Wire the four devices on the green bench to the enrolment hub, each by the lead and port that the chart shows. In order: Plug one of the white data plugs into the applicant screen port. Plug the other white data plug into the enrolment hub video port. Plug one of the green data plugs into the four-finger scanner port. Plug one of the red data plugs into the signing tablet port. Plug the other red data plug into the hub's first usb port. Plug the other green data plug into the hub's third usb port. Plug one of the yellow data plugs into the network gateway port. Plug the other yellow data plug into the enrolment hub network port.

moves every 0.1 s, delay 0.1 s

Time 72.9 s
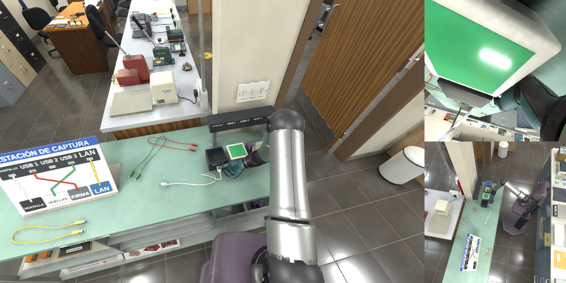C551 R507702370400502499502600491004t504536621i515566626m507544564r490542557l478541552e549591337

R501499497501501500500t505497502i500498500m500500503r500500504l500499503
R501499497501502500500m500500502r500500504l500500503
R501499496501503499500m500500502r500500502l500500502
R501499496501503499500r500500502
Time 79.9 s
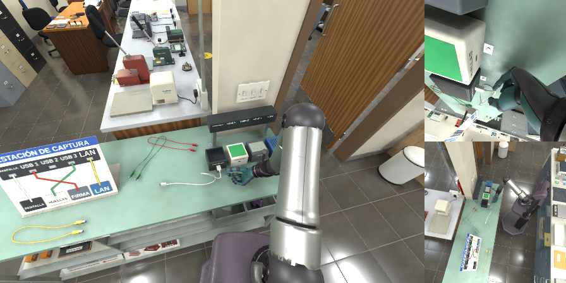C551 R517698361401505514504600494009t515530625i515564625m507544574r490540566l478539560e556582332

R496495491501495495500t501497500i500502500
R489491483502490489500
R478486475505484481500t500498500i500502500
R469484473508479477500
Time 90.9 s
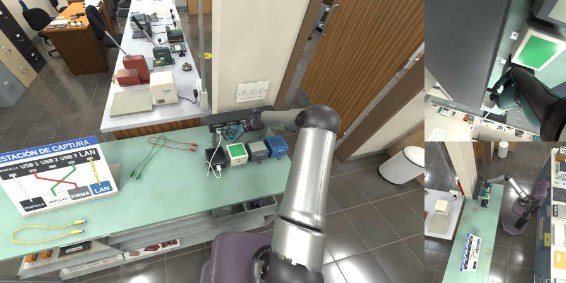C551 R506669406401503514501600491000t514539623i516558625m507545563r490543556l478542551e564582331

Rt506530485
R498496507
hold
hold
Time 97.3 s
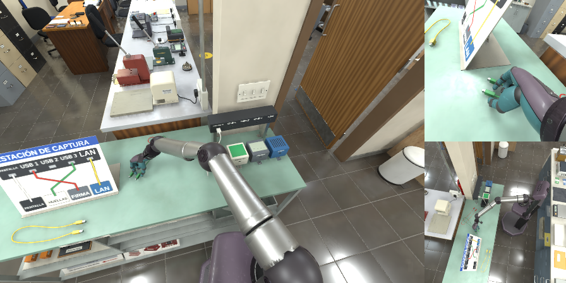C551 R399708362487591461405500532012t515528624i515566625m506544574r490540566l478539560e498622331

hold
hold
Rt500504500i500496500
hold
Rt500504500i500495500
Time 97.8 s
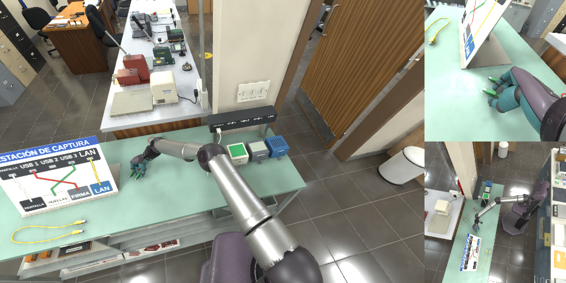C551 R399709362487591461405500532008t515531624i516563625m506544574r490540566l478539560e498623331

Rt499503500i500495500
Rt499503500i500495500
Rt500503500i501495500
Rt500504500i501495500
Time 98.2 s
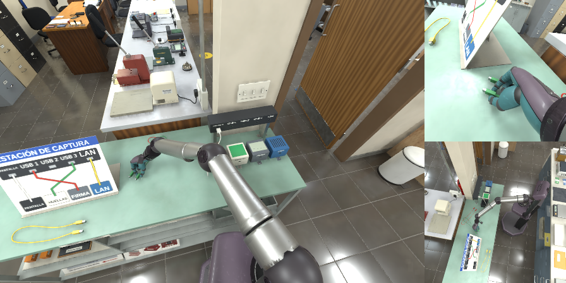C551 R399709362487591461405500532002t515533624i516558626m506544574r490540566l478539560e498623331

Rt500504500i501497500
Rt500508497i501491496m500500499l500500499
Rt501518493i503481491m500500497r500500497l501500497
Rt502522491i504478490
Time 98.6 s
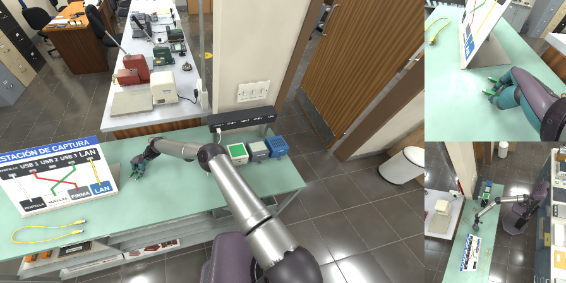C551 R399709362487591461405500532000t515535624i516555625m506544574r490540565l478539559e498623331

Rt502514495i503487495m500500497r500500497l501501497
Rt502511496i502490496m500500497r500500497l501501497
Rt501510497m500500497
Rm500500497r500500497l500500498
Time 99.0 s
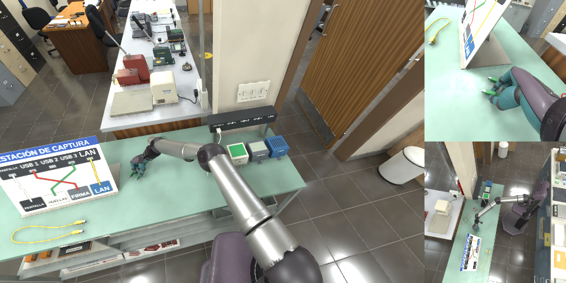C551 R399709362487591461405500532000t515535624i517555625m506544569r490540561l479540554e498623331

Rm500500497l500500498
Rt502511497m500500497r500501497l500500498
hold
Ri501489496m500500497l500501499
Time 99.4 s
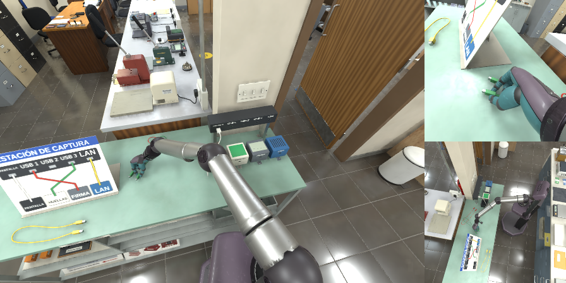C551 R399709362487591461405500532000t515535624i517555625m507544566r490541558l479540552e498623331

Rr500501499
hold
Rt502511496m500501499r500501499l500501499
hold
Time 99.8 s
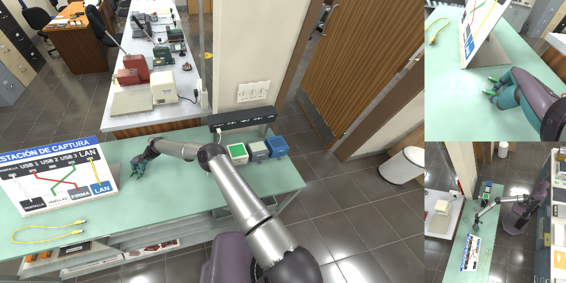C551 R399709362487591461405500532000t515535624i516555625m507544563r490542557l478541552e498623331

hold
Rt502514495i502486494r499501499
Rt502515495i503485494
hold
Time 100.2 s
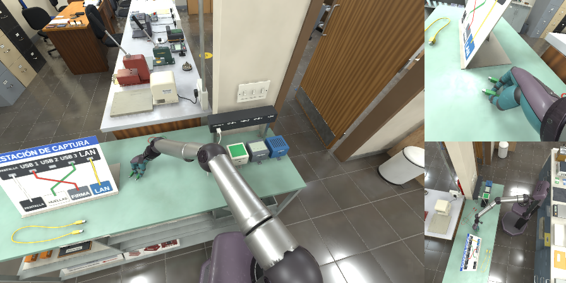C551 R399709362487591461405500532000t515535624i516555625m507545563r490543556l478542551e498623331

hold
Rt501508498i500492498
Rt500499500i499500500
Rt500498500i499502500
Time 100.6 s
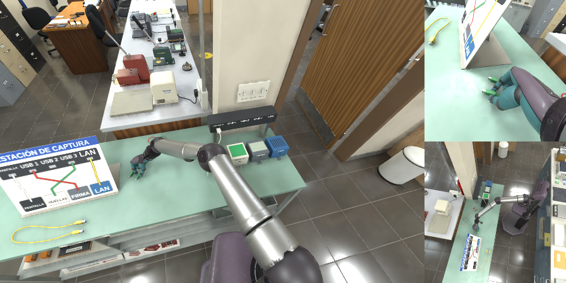C551 R399709362487591461405500532000t515535624i516556626m507545563r490543556l478542551e498623331

Rt500497500i500502499
hold
Ri500501500
hold
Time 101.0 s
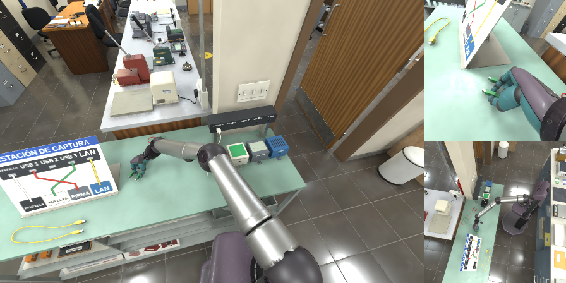C551 R399709362487591461405500532004t515532624i516558625m507545563r490543556l478542551e498623331

hold
Rt500504500i500496500m500499511r500497510l501497509
hold
Ri500495500
Rt500504499i501495498
Rt501514495i503485494m500500498r500501498l500501498
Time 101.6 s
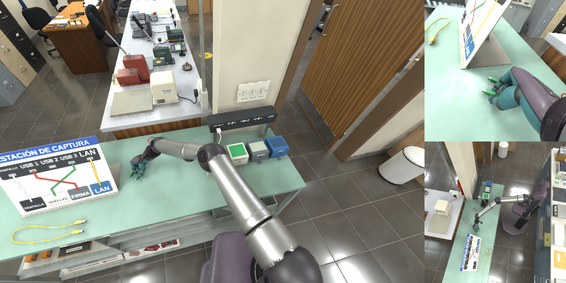C551 R399709362487591461405500532001t515534624i516556626m507544573r490540565l479539559e498623331

Rt502524490i504477488m500500497r500500497l501500497
Rt503525489i505476488m500500497l501500497
Rt502517494i502483492m500500497r500500497l501501497
Rt502509497i501490496m500500497l501501497
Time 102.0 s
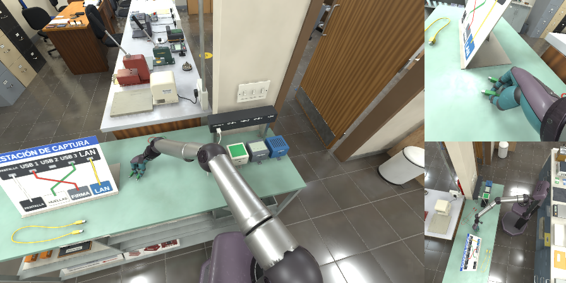C551 R399709362487591461405500532000t515536624i517554625m507544571r490540563l479539557e498623331

Rm500500497r500500497
Rm500500497r500501497l500500498
Rm500500497l500500498
R501497498t502513496i502488495m500500497r500501498
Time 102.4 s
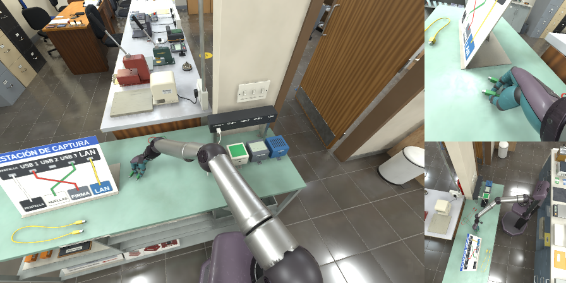C551 R399709362487591461405500532000t515535624i517555625m507544567r490540559l479540554e498623331

R502487497500501500500t503516494i503484493m500500497r500501498l500501499
R505477495500503500500t503517494m500501498l500501499
R512475485500507500500t503518494i502483493r500501499
R520481473500512500500r500501499l500501499
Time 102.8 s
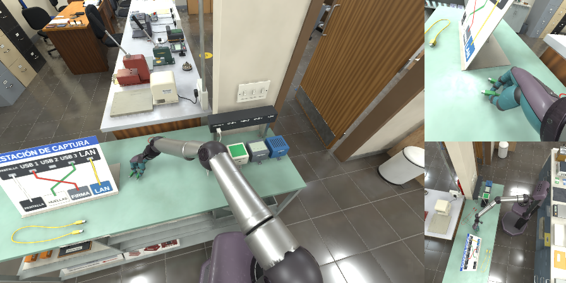C551 R399706362486591461406500533000t515536623i519555625m507544563r490542557l478541552e499619332

R529489461500517500500
R536492451500521500500t505520492i498478489
R541494444500524500500t507525488i498472484
R544494439500526500500t509529486i502469482
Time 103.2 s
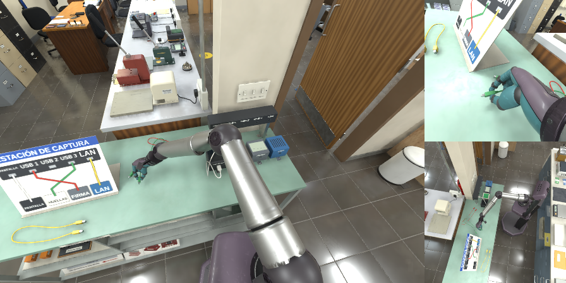C551 R407701351479591464413500550000t513537623i521555625m507545563r490542556l478542551e509600334

R548493440498527500500t510533483i506467480
R552491446495528500500t511536480i508464477
R556489459489528500500i508464477
R560487479480526500500
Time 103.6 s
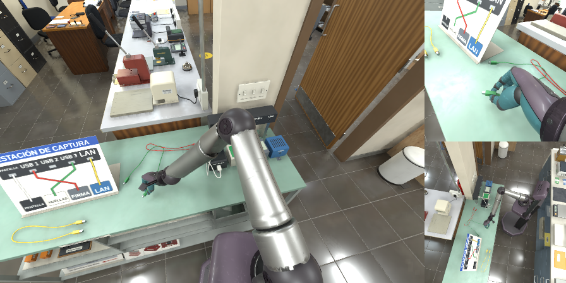C551 R422698332468590471433500574000t513537623i516555625m507545563r490542556l478542551e514584330

R565486498473525502500
R569487510470524503500
R572488513469525503500
R574491512470526503500
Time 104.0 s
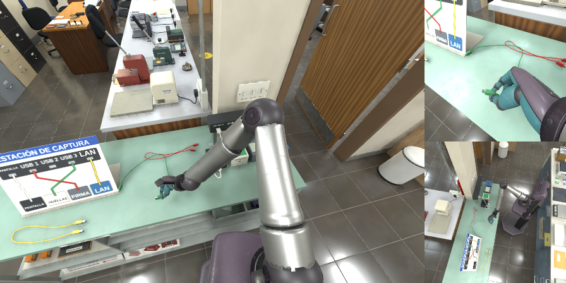C551 R443694329457581460459522589000t516537623i516555625m507545563r490542556l478542551e532577331

R575493512470527502500
R575495511471528503500
R575497511472528503500
R574499511474529503500
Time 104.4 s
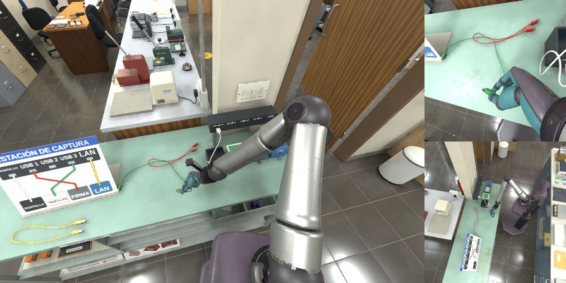C551 R467690333440563451486552584000t518537623i516555625m507545563r490542556l478542551e556574327

R573500511475530504500
R572502512475530505500t503536480e537492478
R571504512475531505500t501531484i507468481m500500499r500501499
R571505514476531506500t500523490i505475487m500501498l500501499
